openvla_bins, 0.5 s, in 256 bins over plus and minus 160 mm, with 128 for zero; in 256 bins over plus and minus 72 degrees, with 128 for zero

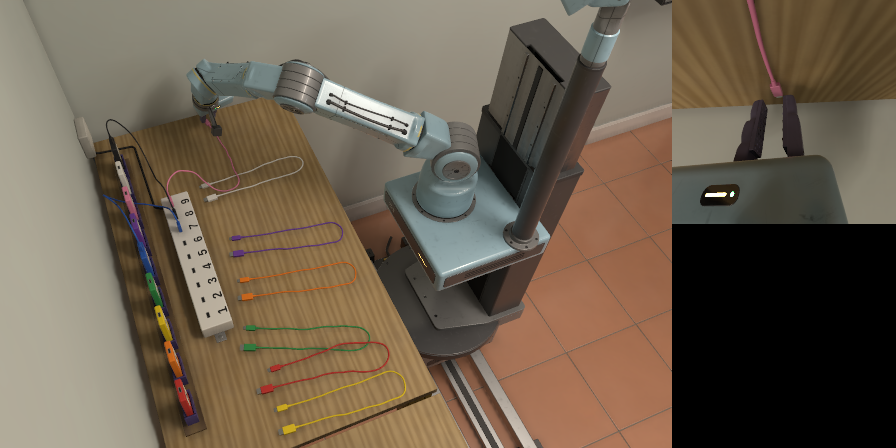R -368 -297 1794, -21 35 91, -80 48 -37, 20. Base. Camera 1303, 0 -60 -80

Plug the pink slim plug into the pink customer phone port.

125 135 146 128 130 130 0 128 128 128
